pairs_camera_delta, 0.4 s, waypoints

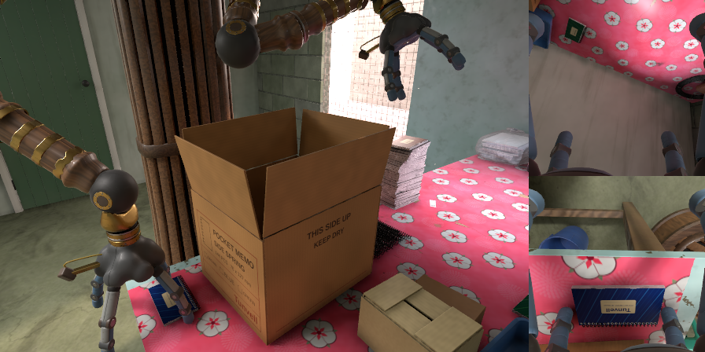R -268 289 696, 2 92 39, 22 -38 90, 195, tips 0 -110 179, 109 0 179, 0 110 179, -110 0 179. L 422 -253 834, 44 90 -3, -17 11 98, 195, tips 0 110 179, 110 0 179, 0 -110 179, -110 0 179. Camera 545, -4 -92 -39

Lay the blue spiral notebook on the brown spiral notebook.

R: position x=+0 y=+4 z=+1 rotation rx=-0.1 ry=+0.0 rz=+0.0 thumb thumb_x=+0 thumb_y=+0 thumb_z=+0 middle middle_x=+0 middle_y=+0 middle_z=+0 ring ring_x=+0 ring_y=+0 ring_z=+0 | L: position x=+0 y=+1 z=+0
